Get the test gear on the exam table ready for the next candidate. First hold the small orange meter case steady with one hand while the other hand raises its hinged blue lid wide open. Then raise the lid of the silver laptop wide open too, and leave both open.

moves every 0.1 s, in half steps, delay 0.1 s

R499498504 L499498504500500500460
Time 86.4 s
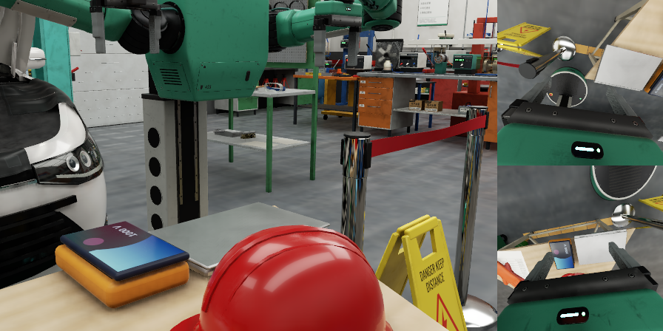C513 R441502503500600500570500571110e353461530 L547508530500600500429500429110e591473611

R504510487498500499500 L494504500496504501460
R513528460497500497500 L482514496492510499460
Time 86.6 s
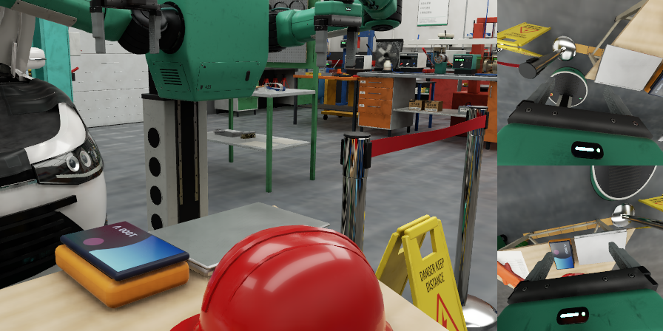C513 R441502503500600500570500571110e353461530 L547509530500600500429500429097e591473611

R521546435497500497500 L471522492487514500460
R526556420497500497500 L462528487483518501460
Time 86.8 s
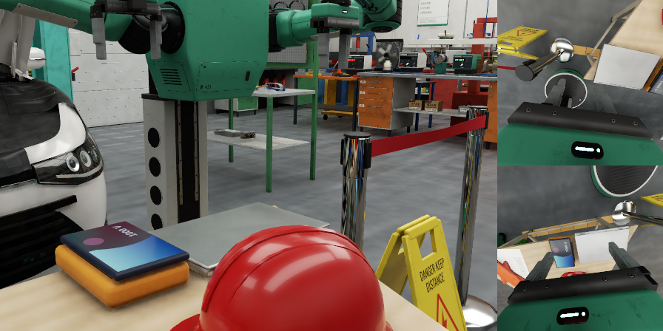C513 R443505499501600499570500571110e354463528 L546510530500600497427498432057e591474611

R530562415495502496500 L460530487481520500464
R531564413494506494500 L459530491481522500500
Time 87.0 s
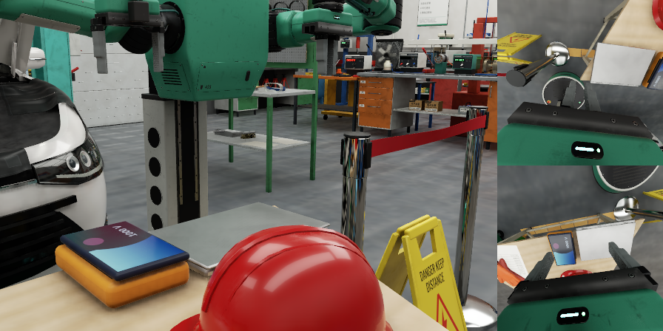C513 R445511490502600498570500571110e358470523 L542513528499600491423494437018e591476610

R525554424495514496500 L459530491481522500500
R518542441496528499500 L459530491481520500500
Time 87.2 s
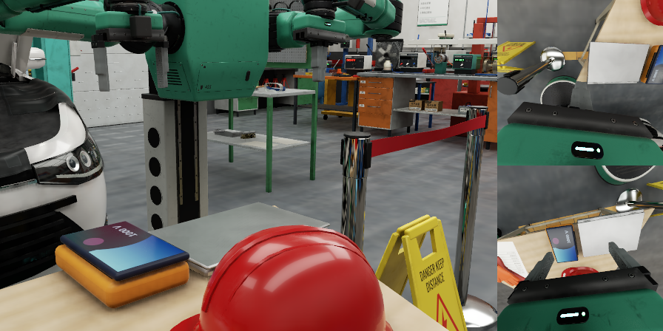C513 R449520478505600497573499569110e361479517 L536517526498599483417489446000e591478610

R515532454498536499500 L458530488481520500500
R511524466498540499500 L457530490481520500500
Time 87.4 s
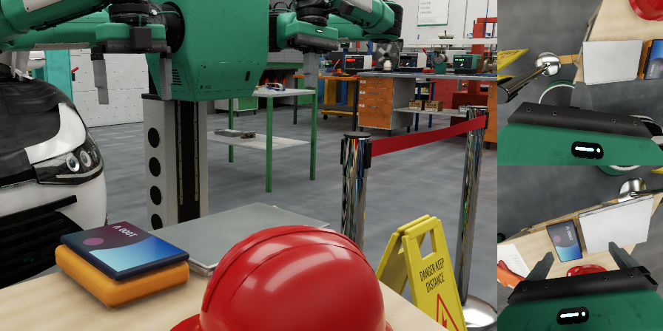C513 R450523474505600496578499563110e366490513 L533520525497598478414486451000e591481610

R509520472498540499500 L459530491479522499500
R509518472500540500500 L459528491479522499500
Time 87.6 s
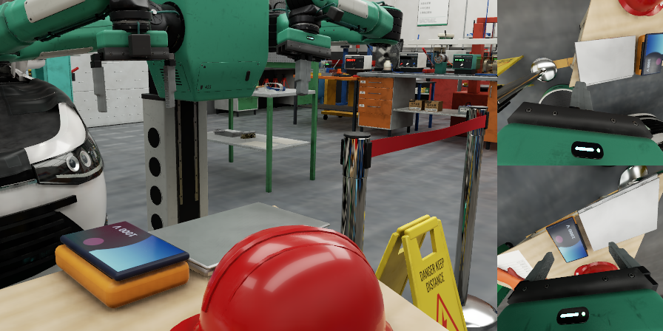C513 R452527469504600495588499548110e369496511 L527524523495595470410483461000e591484610

R509518472501538498500 L457528490481520500500
R509520472501538498500 L458530488483520501500
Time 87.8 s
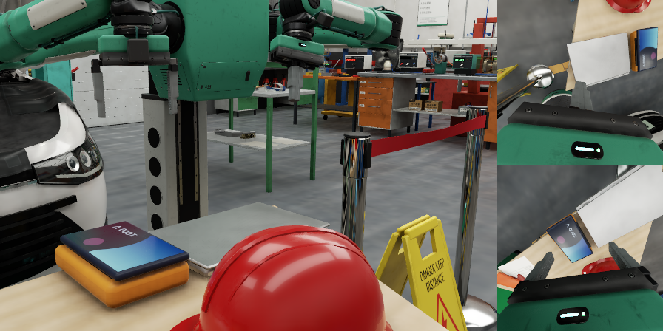C513 R453529465503600495594499534110e372500510 L523527522492593463407480469000e591487609

R509520473500540500500e521512488 L458530488481520500500
R509520473500540500500e521508488 L457528490480522502500
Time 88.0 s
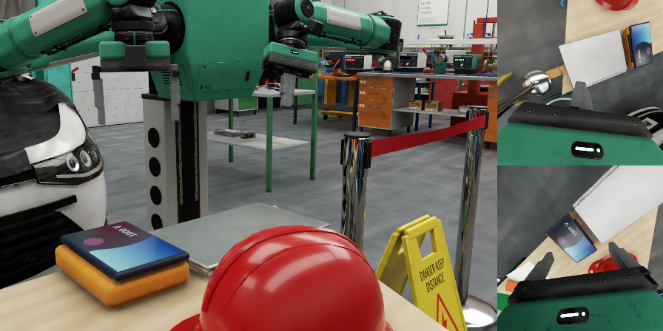C513 R454531463503600495597498524110e374503509 L520530521490591460405479475000e590490609

R509518472500538500500 L456528492480522502500
R509520472500538500500 L457528490481520500500
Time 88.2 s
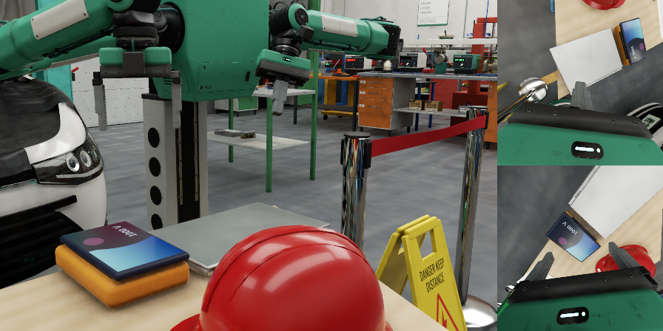C513 R455534459502600495600498506110e376504507 L514534519485587453404477487000e590493609

R509520472500538500500 L455528489481520500500
R509520473501540498500 L457528490481520500500
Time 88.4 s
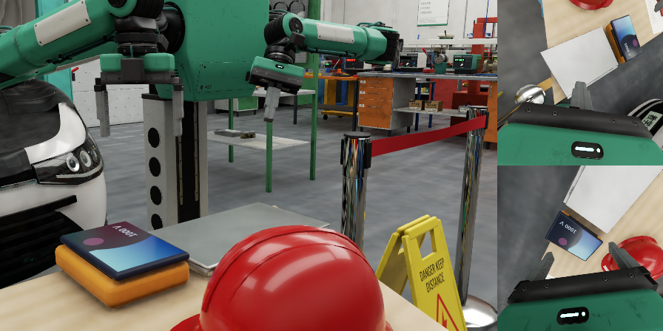C513 R456536455501600495600498491110e379506506 L509537518482584448403476496000e589496608

R509518473501540498500 L456528492481520500500
R509518473500538500460e525510489 L456528492481522500500
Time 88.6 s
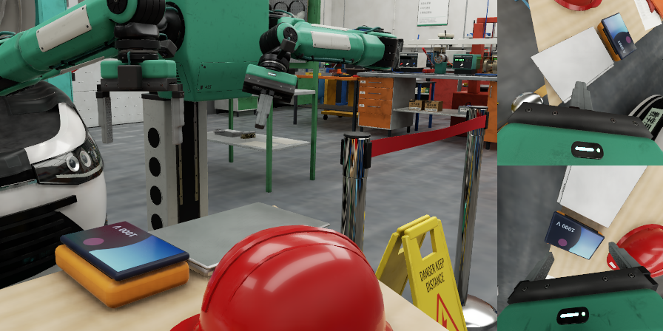C513 R457538453501600496598498480110e381509505 L506540517479581445403476502000e588500608

R509520472500538500460e525502487 L456528492481522500500
R509520472500538500460e527510490 L459528491479520499500
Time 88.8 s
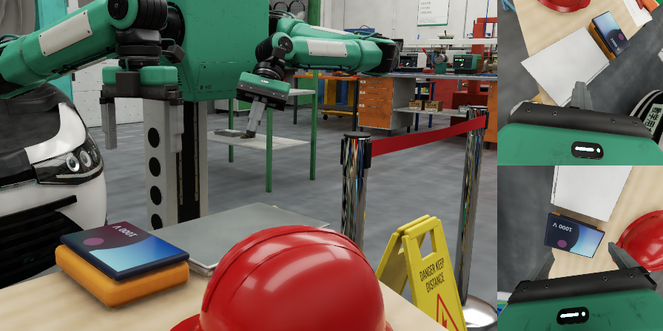C513 R458541449501600496593498463097e384510504 L500544515473576441404477514000e587503607

R509520472500538500460e530520491 L456528492479520499500
R509518473500538500460 L456528492481520500500
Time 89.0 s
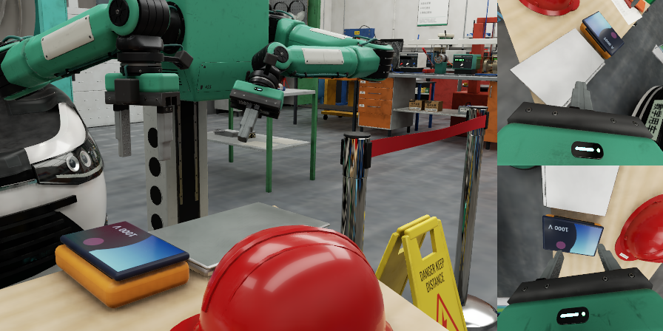C513 R459543446500600497588498453068e386510503 L496546514470573438405478521000e585507607

R509518473501540498460 L456528492481520500500
R509518472501540498471 L456528492481522500500
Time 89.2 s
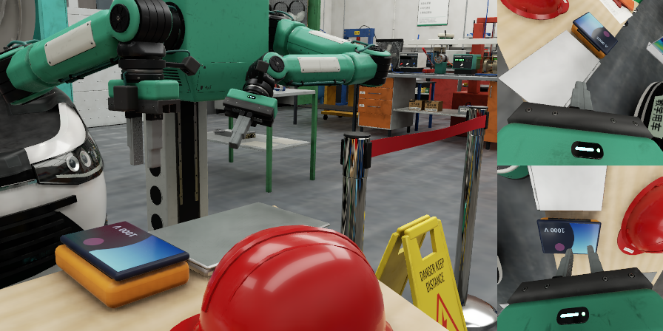C513 R459545443500600497581498441029e389512502 L492550513465568436407480529000e584510606

R509520472500538500500 L456526494481522500500
R509520472500538500500 L458528494481520500500
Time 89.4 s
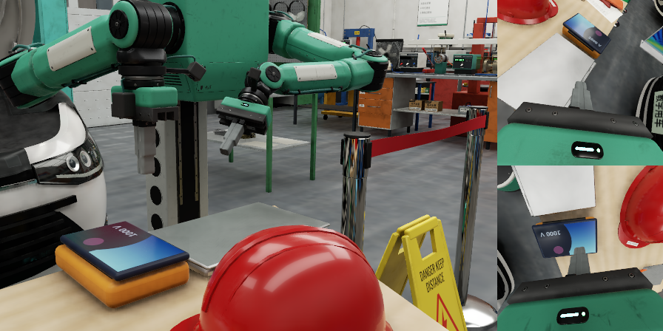C513 R461548439500600498568498427000e392514501 L486554511459563434410483540000e582514606

R509518473500538500500 L456526494481520500500
R509518473500540500500 L456528494481520500500
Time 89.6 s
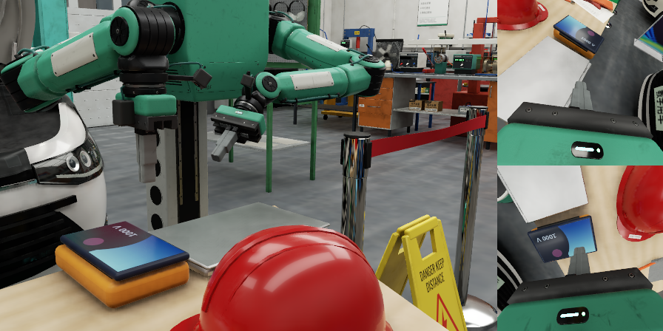C513 R461550436500600498560499420000e396516500 L482556511455559433412485546000e580517606

R509518472498540499500 L456526492481520500500
R511520472498538499500 L458530494481522500500
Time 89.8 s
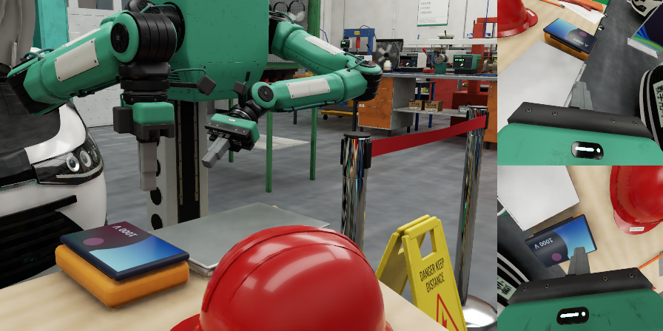C513 R463553432499600499545499410000e399517500 L476560509449554433417489555000e577520605

R509520473500538500500 L454530491481522500500
R509518473501538498500 L453536489481520500500
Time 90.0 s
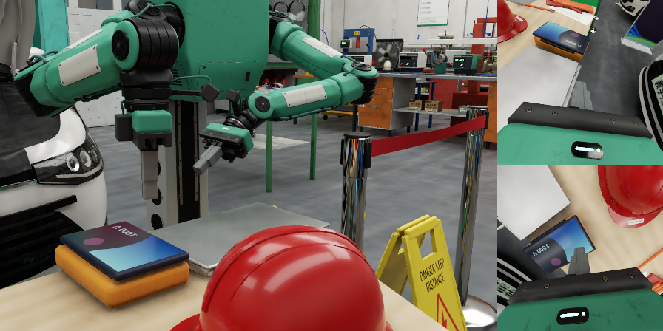C513 R464555429499600499532499405000e403518499 L472563508443549434422494562000e575522604

R509518472501538498500 L451542484485516501500
R509522472500538500500 L455550477489510501500
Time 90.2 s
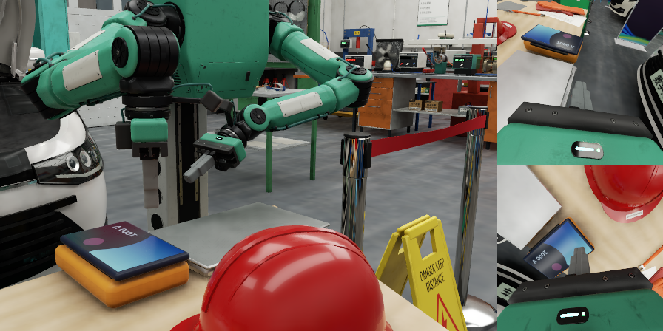C513 R465558426500600500518500402000e406519498 L467568507439544435426498568000e571524602

R516534472500534500500 L460552474494506500500
R520552471500526500500 L466550474498502499500
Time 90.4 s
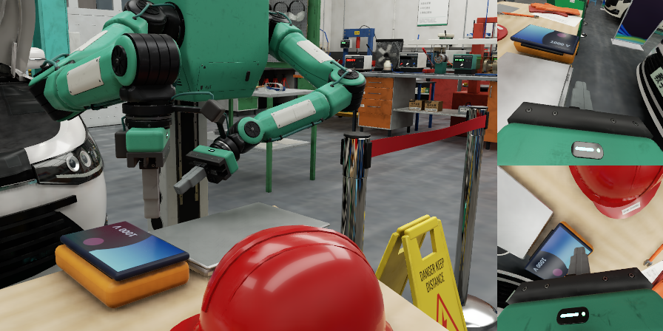C513 R465560423500600500507500400000e410519497 L463572504437543435428499570000e566526600

R521558475500516500500e559516499 L474540477
R516548482 L480530483
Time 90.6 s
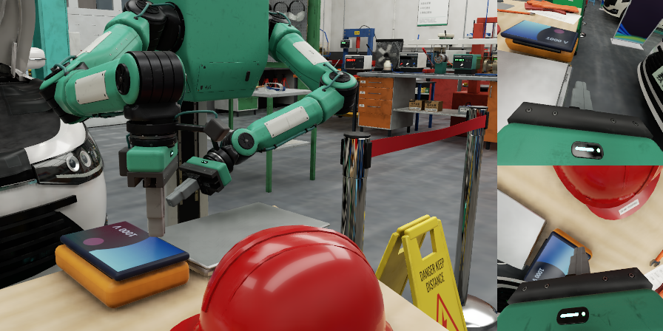C513 R468567419500600501495501400000e416520497 L458579501436542436429500571000e560528598

R511530493497502501500 L489516490
R504510499 L496506499
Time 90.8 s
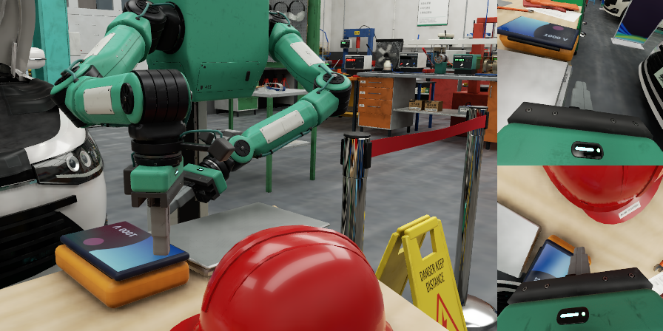C513 R469571417500600501493501400000e421522497 L457581499436542436429500571000e556529596

R499498502498500499500
hold
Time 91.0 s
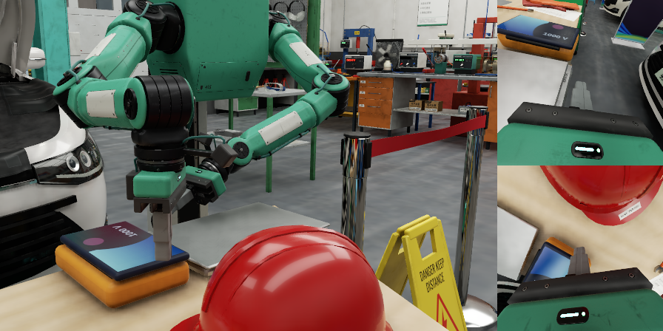C513 R470573417499600501493500400000e422522497 L456582498436542436429500570000e555529596

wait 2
L499498504
R500494506 L498496506
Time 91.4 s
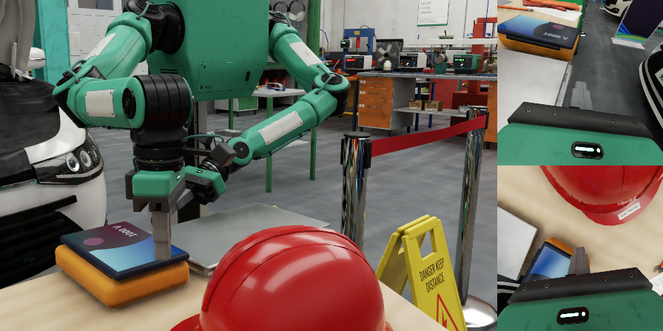C513 R470573417500600500493500400000e422522497 L456582498436542436429500570000e555529596

hold
hold
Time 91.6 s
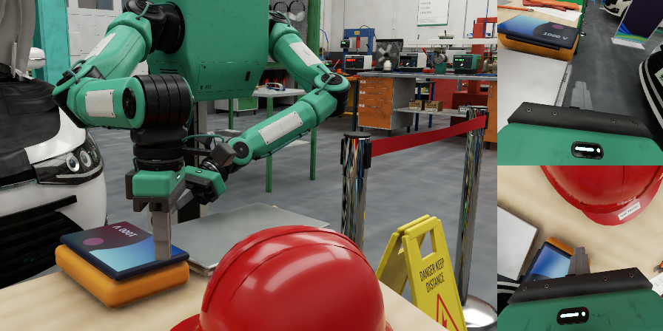C513 R470573417500600500493500400000e421522497 L456582498436542436429500570000e555529596

hold
R499526508
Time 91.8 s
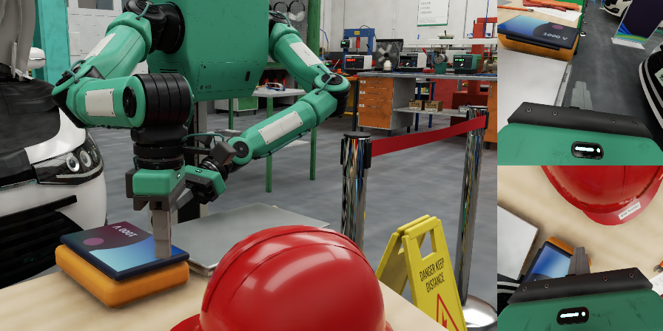C513 R470572417500600500493500400000e421522497 L456582499436542436429500570000e555529596

R501556511
R501564511
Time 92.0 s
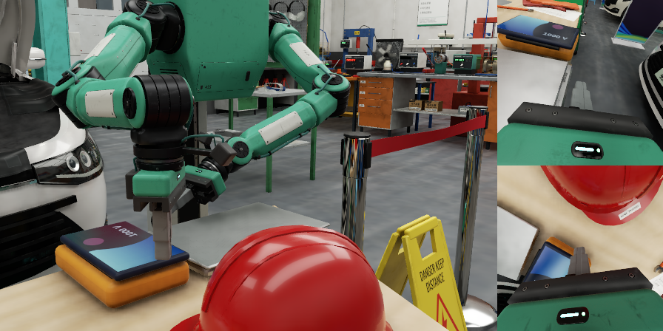C513 R470574417500600500493500400000e421523497 L456582499436542436429500570000e555529596

R499550508
R494532511
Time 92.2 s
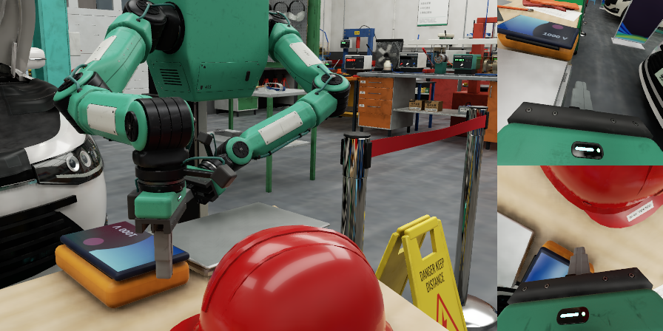C513 R470582418500600500493500400000e421526498 L456582499436542436429500570000e555529596

R491514514
R482502522
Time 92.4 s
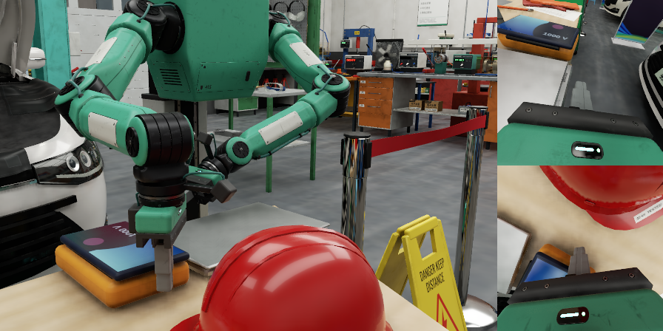C513 R470586419500600500493500400000e421527499 L456582499436542436429500570000e555529596

R479498527
R473498529
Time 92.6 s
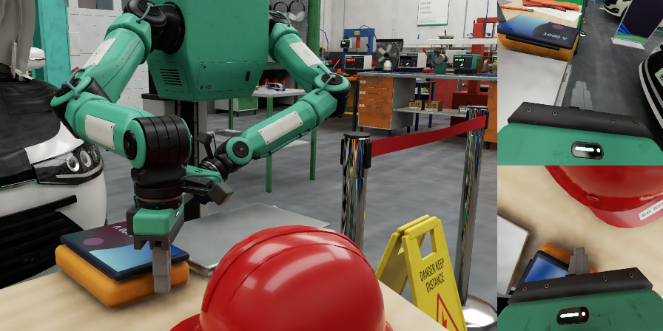C513 R468587421500600500493500400000e418528500 L456582499436542436429500570000e555529596

R472498533e462512513
R472498533e464512513
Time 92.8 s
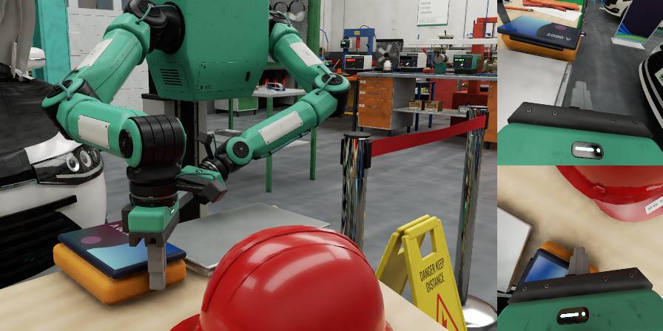C513 R466587423500600500493500400000e413529501 L456582499436542436429500570000e555529596

R478496528
R485496518
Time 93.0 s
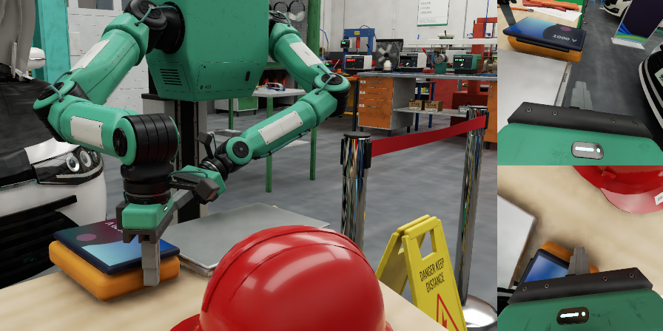C513 R463587426500600500493500400000e408530503 L456582499436542436429500570000e555529596

R495492509500502500540
R501468498500512500540
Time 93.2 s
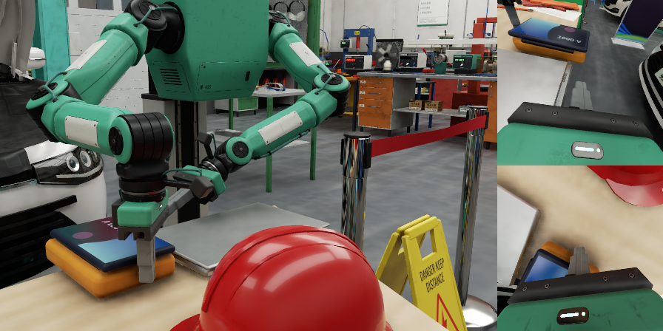C513 R461587428500600500493500400000e405530504 L456582499436542436429500570000e555529596

R502442494500522500540
R494432500503530499540 L501496504
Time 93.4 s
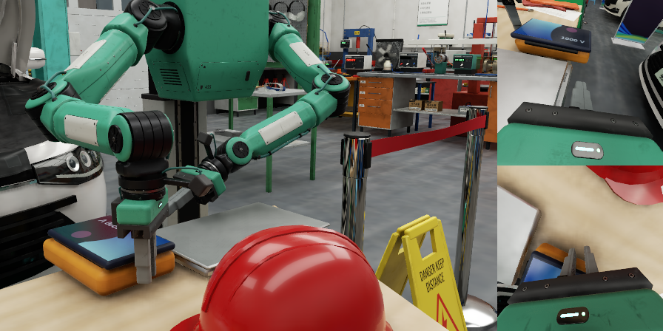C513 R461585428500600500490500401028e405530503 L456582499436542436429500570000e555529596

R481440513505534497540
R460460527508536496523
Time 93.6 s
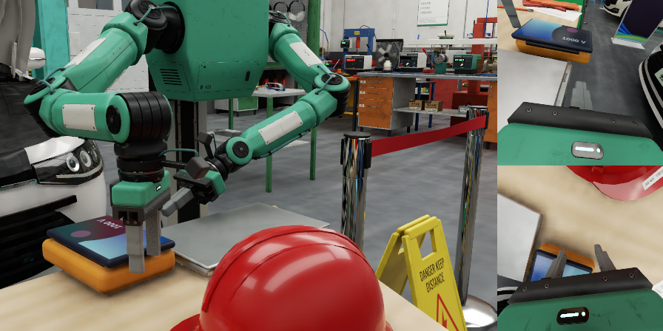C513 R461578427500600501479501402067e405528502 L456582499436542436429500570000e555529596

R446480537511536493500
R440492541513536492500e442502523
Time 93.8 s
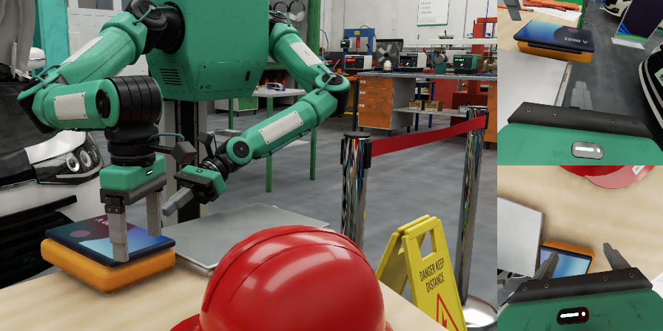C513 R457573430502600503466503406090e400526503 L456582499436542436429500570000e555529596

R440496541515534492500
R439496543515534492500
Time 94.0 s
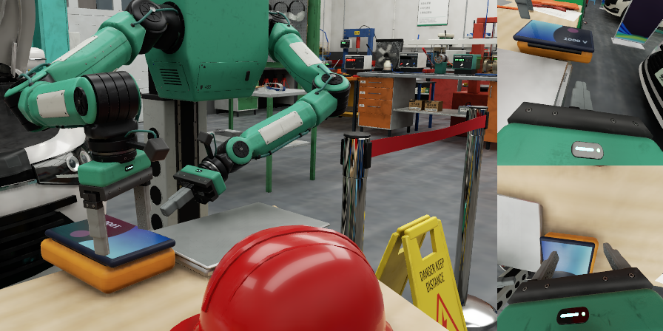C513 R451572434506600507454509412090e393526506 L456582499436542436429500570000e555529596

R440494541513534492500
R443492538513532492500
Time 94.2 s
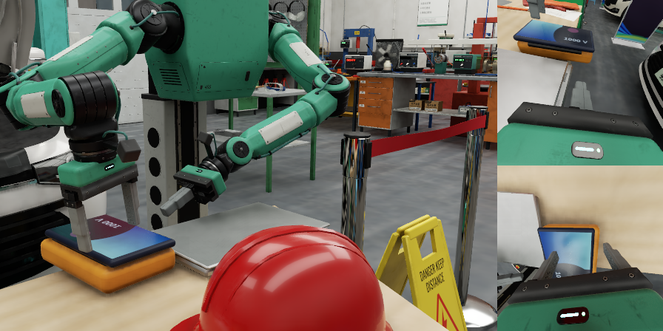C513 R445572438510599511444515419090e386525509 L456582499436542436429500570000e555529596

R451492534511528493500
R461494527508522494500e461490523
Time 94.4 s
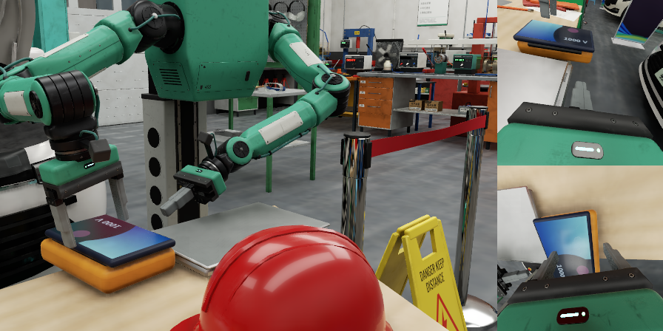C513 R440572441513598513437519425090e379523512 L456582499436542436429500570000e555529596

R472496520508516496500
R485498512
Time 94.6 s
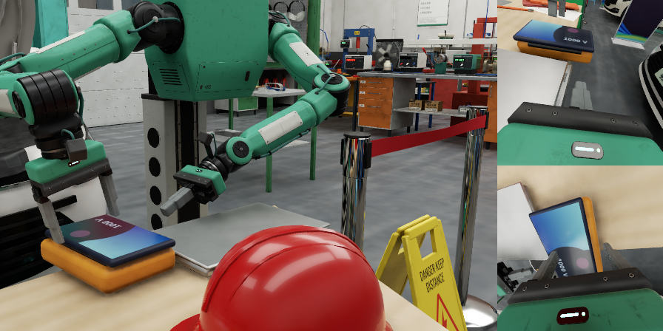C513 R434571445518597516429524433090e373521515 L456582499436542436429500570000e555529596

hold
hold
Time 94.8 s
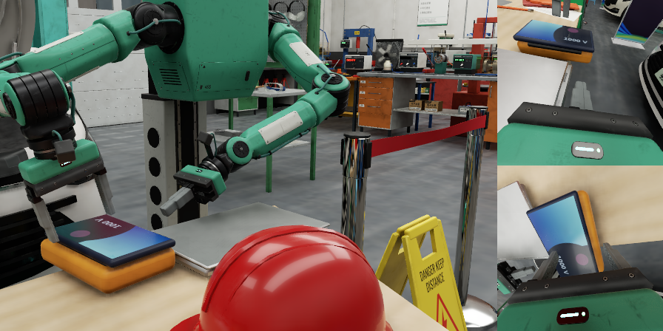C513 R432571446520597517427526437090e372520516 L456582499436542436429500570000e555529596

hold
R494510519500498500500
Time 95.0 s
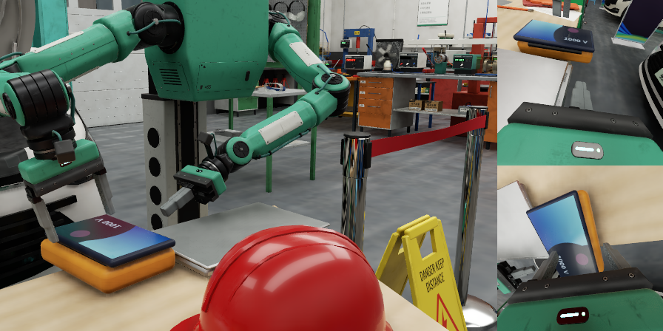C513 R432571446519597517427526437090e372520516 L456582499436542436429500570000e555529596

R489522534500494500500
R496524532
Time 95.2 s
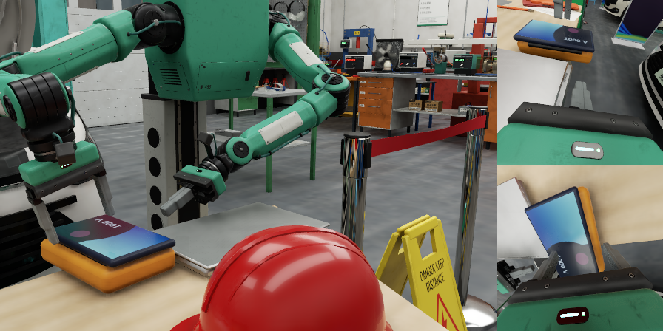C513 R432573448519597518428526436090e371520517 L456582499436542436429500570000e555529596

R510516522
R515510518
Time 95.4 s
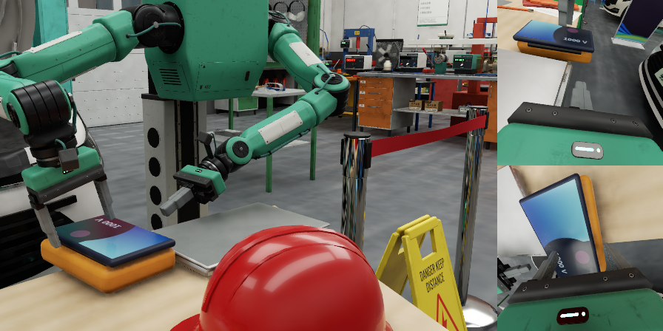C513 R432576451519597518429526435090e369520518 L456582499436542436429500570000e555529596

R514504515
R513498517
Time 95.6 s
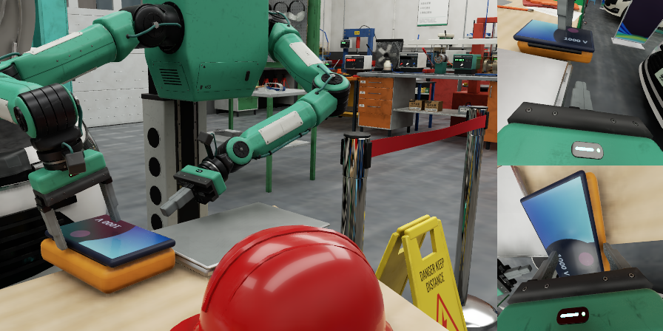C513 R433577452519597518429526435090e369521519 L456582499436542436429500570000e555529596

R515496520
R522496524
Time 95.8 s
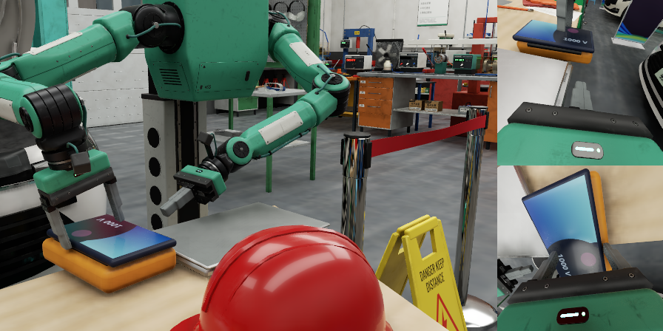C513 R435577454519597518429526435090e369521519 L456582499436542436429500570000e555529596

R529496528
R532496532e505516504
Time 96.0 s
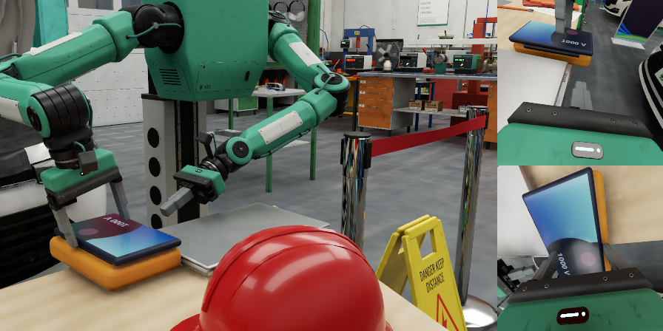C513 R436577455519597518429526435090e368521519 L456582499436542436429500570000e555529596

R531496533
R534498537
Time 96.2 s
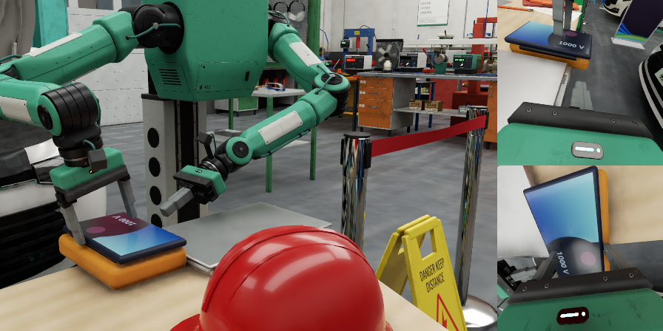C513 R439577458518597517429525435091e368522520 L456582499436542436429500570000e555529596

R534498537
R533498534 L499498504
